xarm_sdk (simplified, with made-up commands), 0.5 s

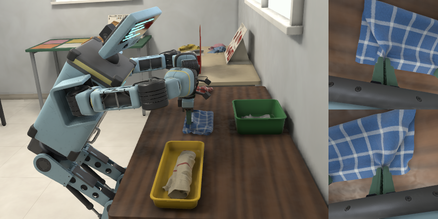R 495 -58 39, 0 9 -100, 0 -100 -9, 3. L 499 86 38, 0 -8 -100, -1 -100 8, 2. Base. Camera 583 -1496 645, -13 93 -35, 99 11 -6
right.set_servo_cartesian([494.6, -58.4, 39.0, -174.6, 0.0, -0.2])
right.set_gripper_position(19)
left.set_servo_cartesian([498.6, 86.3, 38.3, 175.3, -0.3, -0.5])
left.set_gripper_position(19)
base.move(0.0, 0.0, 0.0)

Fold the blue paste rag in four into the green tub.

right.set_servo_cartesian([486.2, -59.3, 24.6, -174.9, 0.1, -0.2])
right.set_gripper_position(22)
left.set_servo_cartesian([490.4, 87.3, 23.7, 175.5, -0.2, -0.4])
left.set_gripper_position(25)
base.move(0.1, 0.0, 0.0)
